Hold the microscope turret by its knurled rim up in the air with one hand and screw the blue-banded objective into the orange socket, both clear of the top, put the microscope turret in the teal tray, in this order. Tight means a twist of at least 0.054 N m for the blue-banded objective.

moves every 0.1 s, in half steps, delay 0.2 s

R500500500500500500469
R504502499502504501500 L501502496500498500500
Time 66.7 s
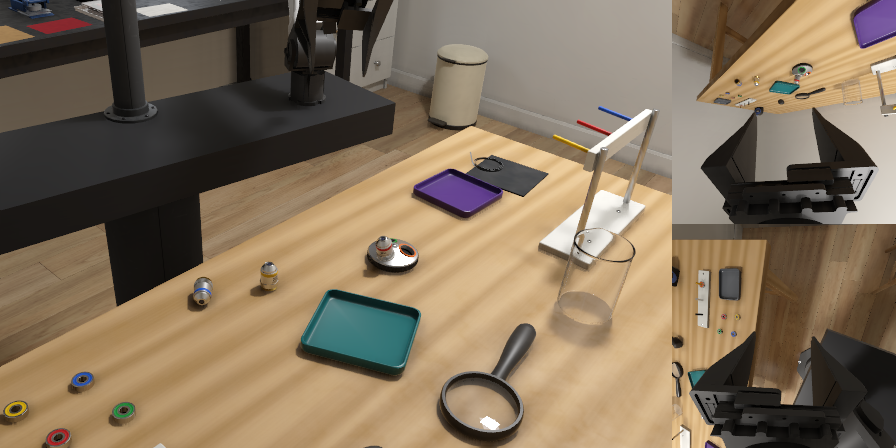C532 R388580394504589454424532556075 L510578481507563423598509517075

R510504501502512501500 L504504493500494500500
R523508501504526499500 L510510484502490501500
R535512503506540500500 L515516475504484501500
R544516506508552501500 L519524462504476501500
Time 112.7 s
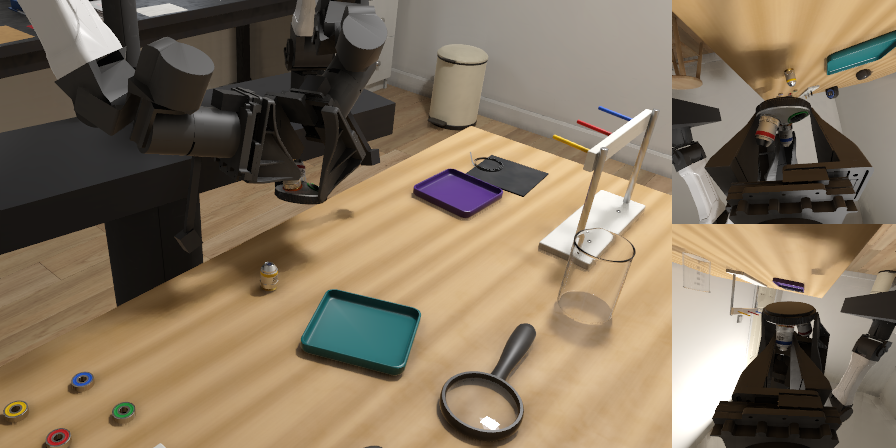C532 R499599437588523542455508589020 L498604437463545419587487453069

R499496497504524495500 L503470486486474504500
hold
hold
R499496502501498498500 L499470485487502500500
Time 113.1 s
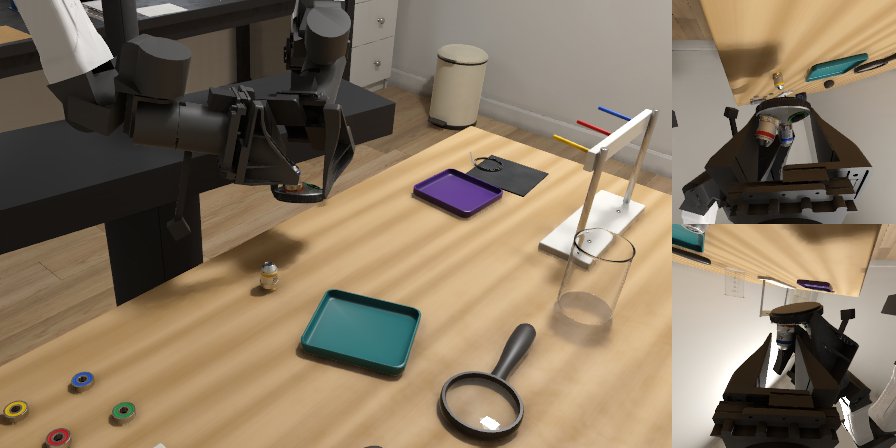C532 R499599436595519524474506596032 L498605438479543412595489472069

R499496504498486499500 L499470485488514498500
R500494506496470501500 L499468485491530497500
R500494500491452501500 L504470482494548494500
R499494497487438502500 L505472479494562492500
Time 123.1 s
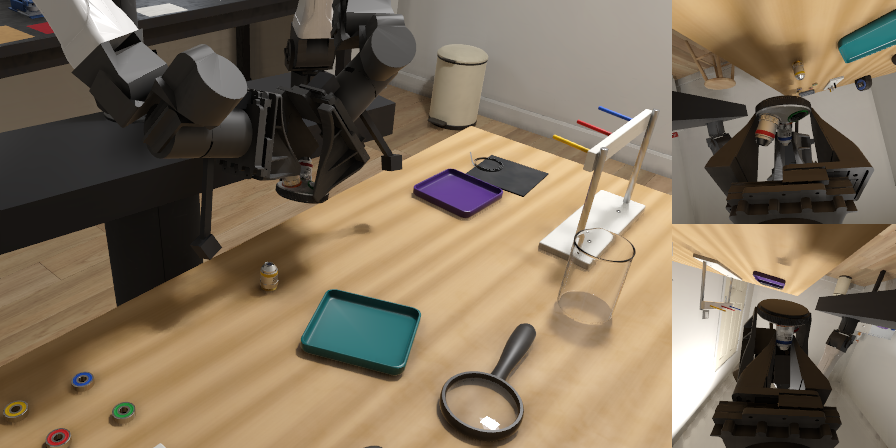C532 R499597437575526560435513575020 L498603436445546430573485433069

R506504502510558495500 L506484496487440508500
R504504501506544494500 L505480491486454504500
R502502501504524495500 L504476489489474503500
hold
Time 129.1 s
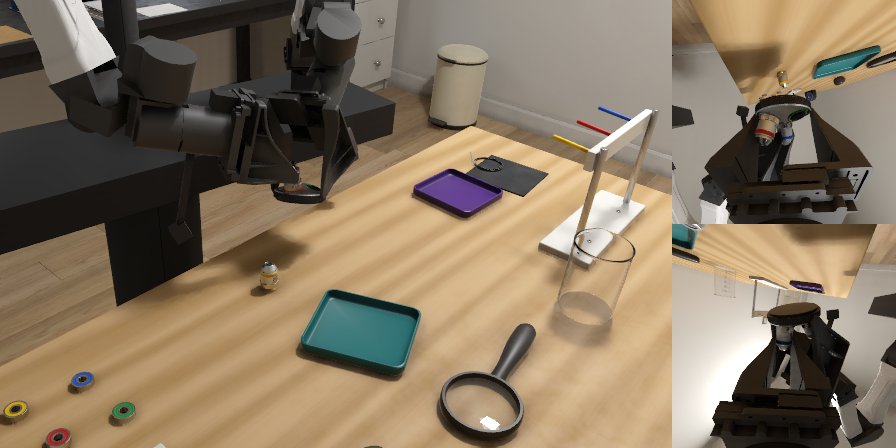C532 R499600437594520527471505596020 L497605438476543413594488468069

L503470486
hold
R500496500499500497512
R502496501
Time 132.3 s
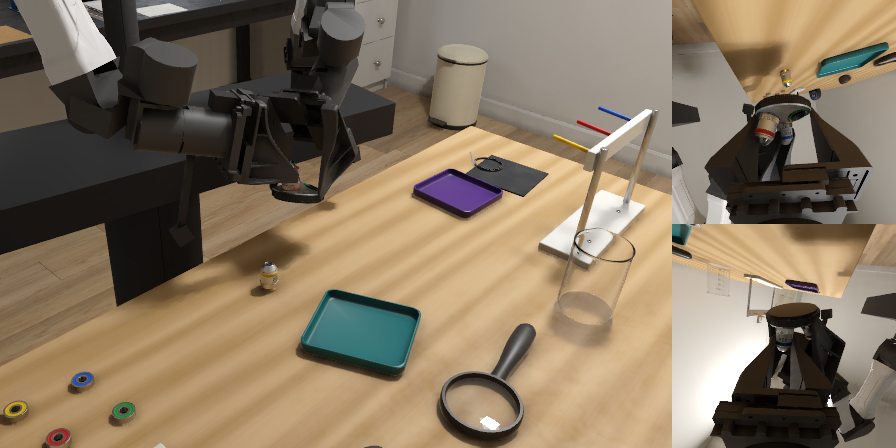C532 R499600438593520532466507594020 L497605438472544414592488464069

hold
hold
R501492496501504496512 L510468482
hold
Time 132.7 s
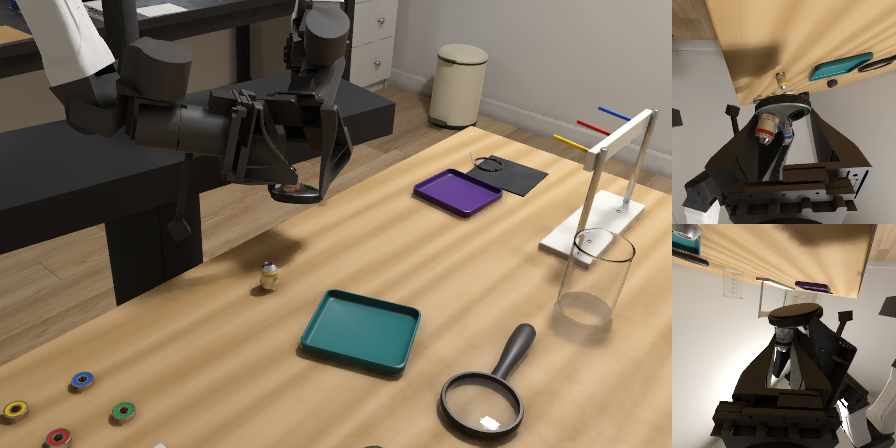C532 R499600438595520525473506596020 L497605438477543413595489470069

hold
hold
hold
R493490496
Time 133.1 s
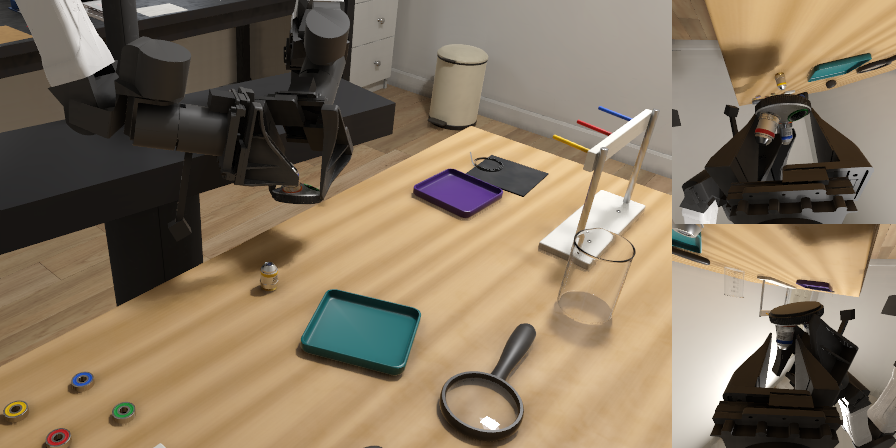C532 R499600437595519524474506596032 L497605438478543413595489471069

R484484492
R472476489
R463472484
R465474484
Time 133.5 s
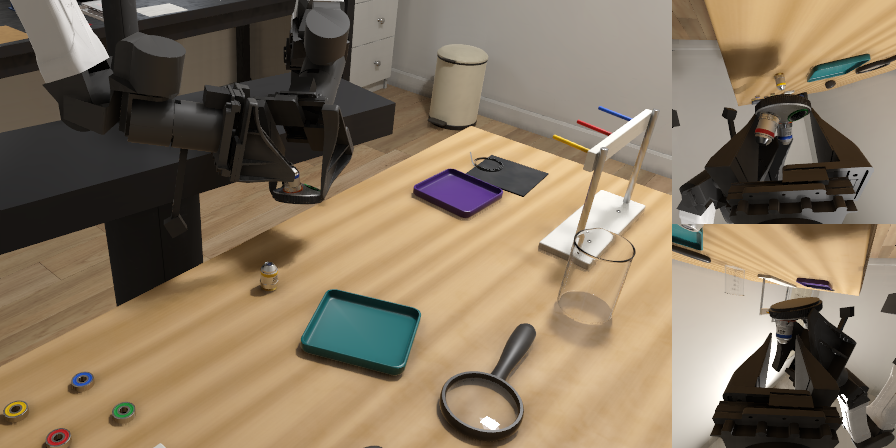C532 R497597436595518524475506597032 L497605438478543413595489471069

R473482491
R485492495
hold
R496500499
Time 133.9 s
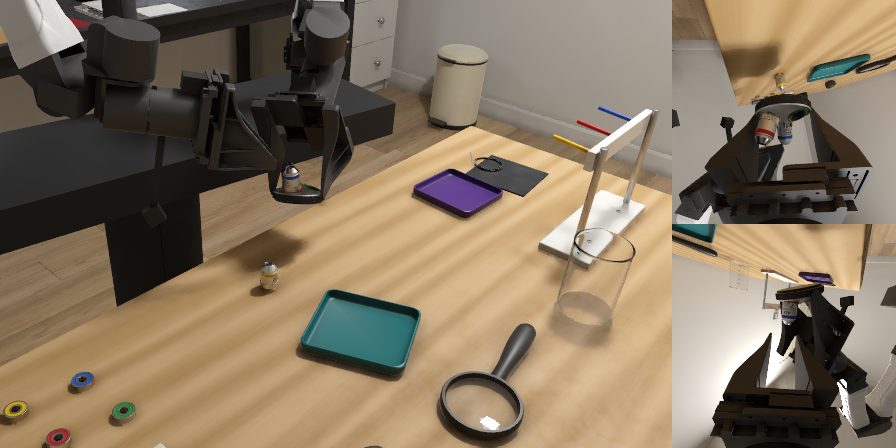C532 R492593434596518524475506597032 L497605438478543413595489471069

hold
R496500499499500502500 L506468481487496500500
R487498494499504508500 L511470468489492501500
R479496489501510517500 L518474451496486501500
R465492478503520528500 L534480423503476503500
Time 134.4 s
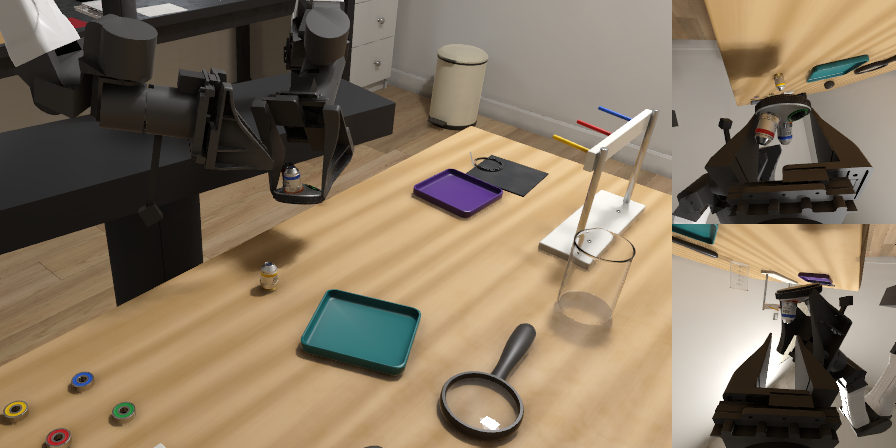C532 R490594434595520523476505597032 L498605438480544412596490473069

R451490469505530542500 L546486401511466506500
R439488467504534550500 L549492386515460505500
R434488463505536554528 L552496382519458506500
R432488463505538554500 L552498382521458507500
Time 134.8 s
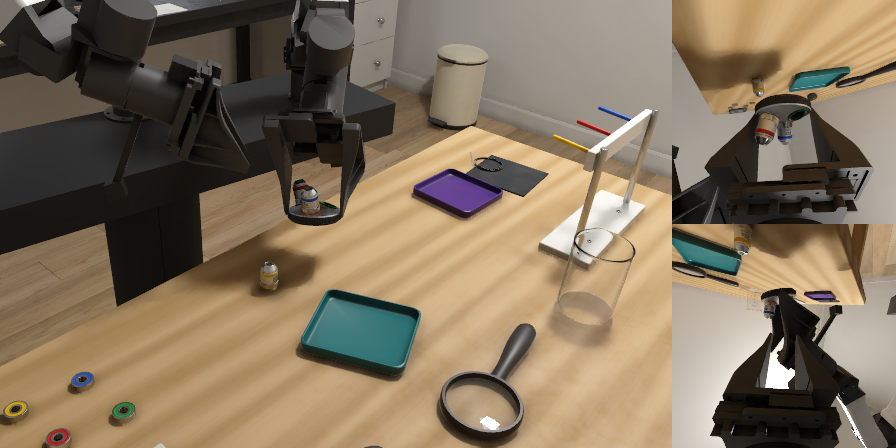C532 R483593430591540510489499599032 L505607425494553415599494489069

R432486464505536554500 L550500384520458509500
R431484466506536553500 L551502384521460507500
R435482468505534548500 L549500390519462506500
R448486474504526539500 L544496413513470504500
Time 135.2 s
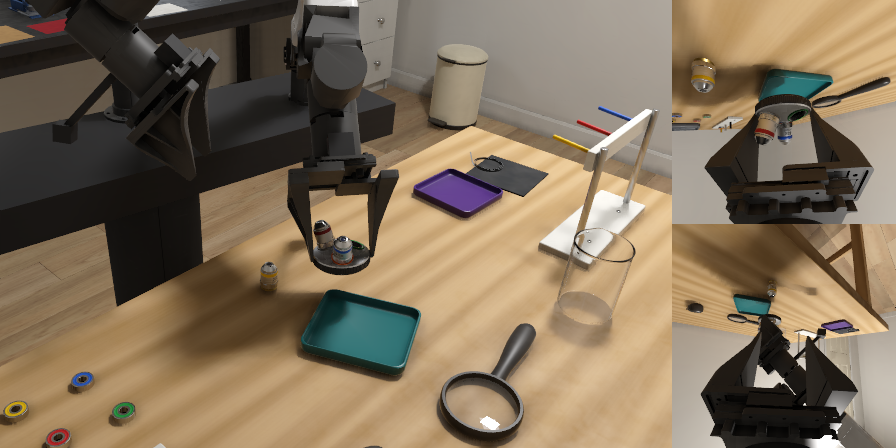C532 R468591422566574490518497598060 L516611403515570430598499520069

R463492484504518527500 L532492441506478502500
R482496492502510513500 L520490471502488501500
L511484479498494499500
hold
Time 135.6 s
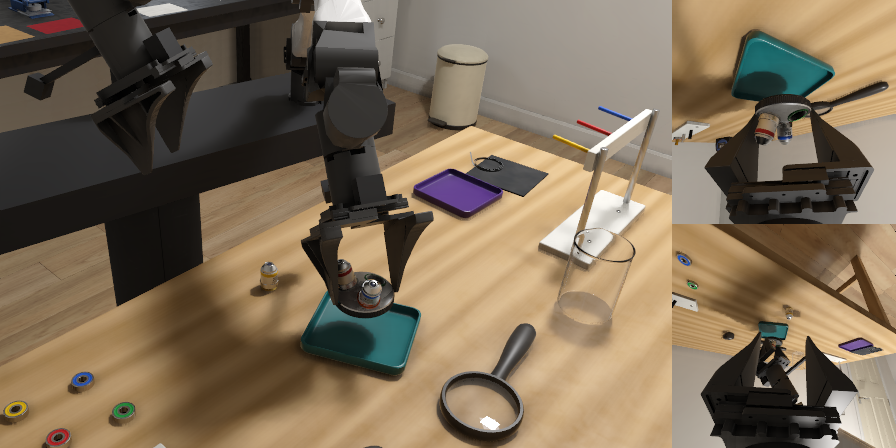C532 R460589418549586485531499595060 L521614392523577440594499535069

hold
hold
L505486485487498500500
L504496482483498501500
L501510484481498500500
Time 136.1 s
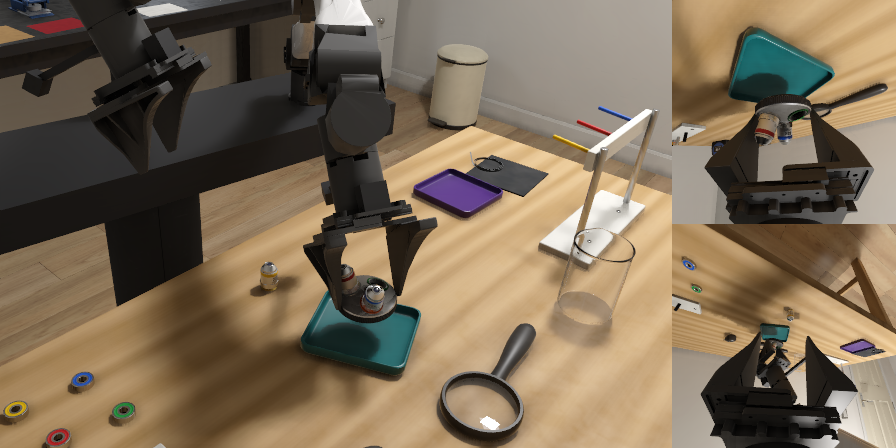C532 R460589418549586484531500595060 L521614392523578442594498535069

L502512482480498502500
L506506481
L503494480
L501490484488500498500
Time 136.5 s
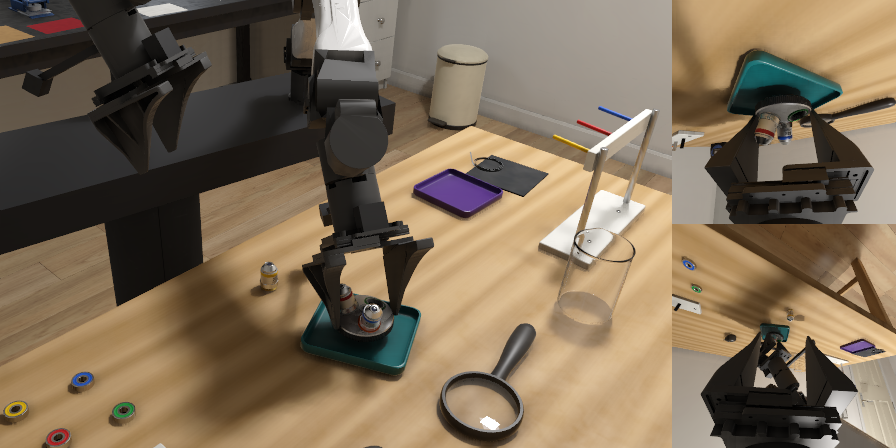C532 R460589418549586484531500595060 L521623392522575438593502536069

L503498492496500501500
L502502501
L497506503502502501500
hold
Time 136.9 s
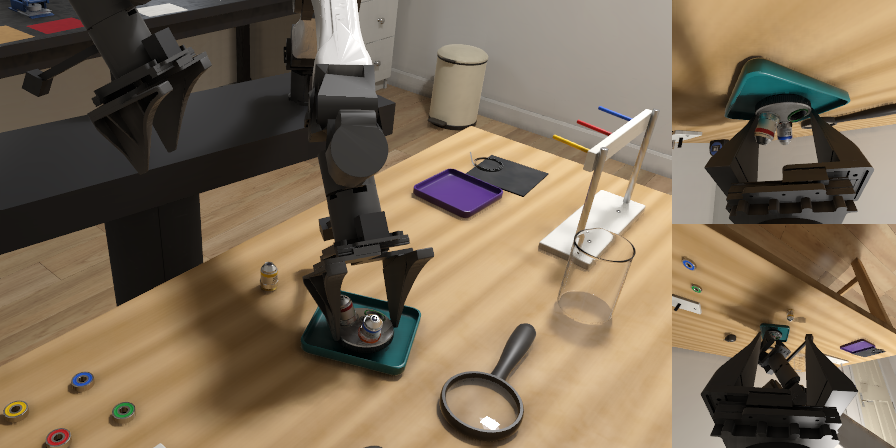C532 R460589418549586484531500595060 L521624390522573435594503535069

hold
L499506502502500501510
hold
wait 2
L499504502
